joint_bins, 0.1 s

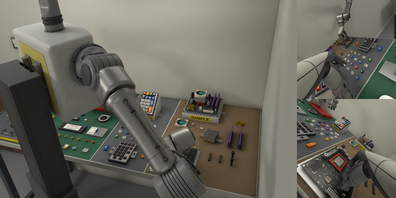R joints -11 64 -46 129 14 -35 26, 354 -279 37, 2 1 -100, 77 64 2, 0, tips 18 40 122, 20 62 123, 7 49 67, -11 47 60. L joints 27 72 -65 139 58 -42 -11, 379 191 133, 0 0 -100, -14 99 0, 104, tips 9 10 133, 25 -112 135, 7 -113 135, -11 -113 131. Torso joints 906. Base. Camera -306 -903 880, 54 67 -51, 75 -66 -7

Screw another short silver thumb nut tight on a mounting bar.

118 107 139 129 108 107 145 0 128 128 128 128 128 128 128 128 128 128 128 128 128 128 128 128 128 128 128 255 128 128 128 128 128 128 128 128 128 128 128 128 128 128 128 128
